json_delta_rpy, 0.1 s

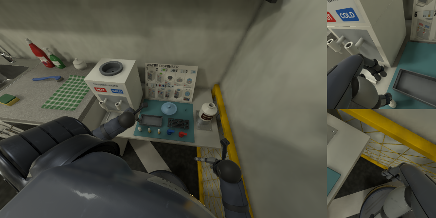R 326 -104 121, 6 58 -81, 36 -77 -53, 96, tips 15 -12 123, 21 106 124, 4 106 125, -13 107 122, -28 104 102. L 358 356 165, 26 -12 -96, -40 -92 0, 34, tips 15 -22 125, 24 -72 125, 6 -71 125, -10 -40 66, -22 -39 59. Base. Head 28 54. Camera 114 34 763, 52 28 -81, 47 -88 0

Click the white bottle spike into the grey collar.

{"left": {"position": {"x": -8.9, "y": -0.6, "z": -16.3}, "rotation": {"roll": -0.2, "pitch": -0.4, "yaw": 0.3}}}
